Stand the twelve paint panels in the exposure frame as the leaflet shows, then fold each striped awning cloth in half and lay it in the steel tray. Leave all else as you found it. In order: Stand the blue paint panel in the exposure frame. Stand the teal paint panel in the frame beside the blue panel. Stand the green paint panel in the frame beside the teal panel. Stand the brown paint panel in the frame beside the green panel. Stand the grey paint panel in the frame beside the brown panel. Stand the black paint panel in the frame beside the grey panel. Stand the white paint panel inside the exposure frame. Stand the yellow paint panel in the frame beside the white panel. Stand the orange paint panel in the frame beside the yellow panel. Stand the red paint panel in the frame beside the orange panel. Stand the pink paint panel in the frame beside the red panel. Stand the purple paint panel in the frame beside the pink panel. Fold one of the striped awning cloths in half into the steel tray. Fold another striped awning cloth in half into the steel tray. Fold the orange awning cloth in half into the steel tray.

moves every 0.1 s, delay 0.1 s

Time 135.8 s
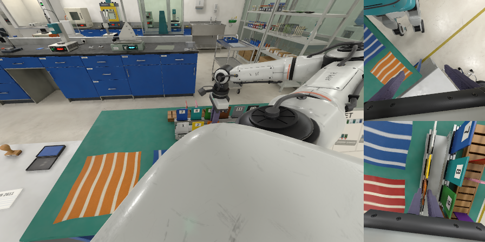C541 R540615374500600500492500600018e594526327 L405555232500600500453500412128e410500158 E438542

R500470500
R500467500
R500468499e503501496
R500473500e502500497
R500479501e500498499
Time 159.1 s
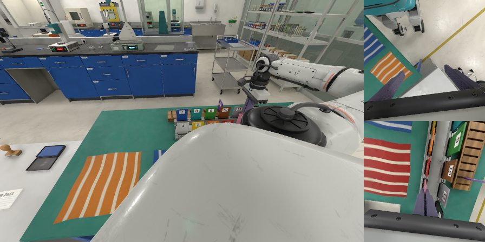C541 R579607377500600500491500600003e605533307 L405555232500600500453500412128e410500158 E438542

R499505500
R500505500
R500506500
R500506500
R500505500
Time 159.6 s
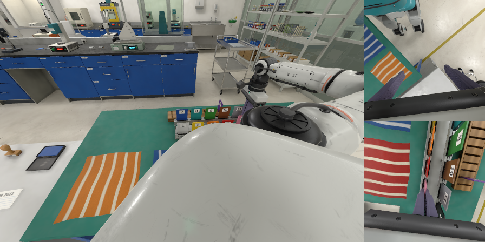C541 R579610377500600500492500600003e605534308 L405555232500600500453500412128e410500158 E438542

R500505500
R500505500
R500505500
R500505500
R500506500
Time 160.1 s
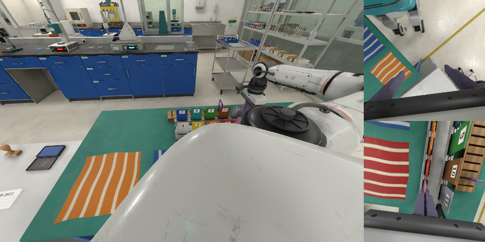C541 R579613377500600500492500600003e605534308 L405555232500600500453500412128e410500158 E438542

R500506500
R500505500
R500505500
R500505500
R500505500
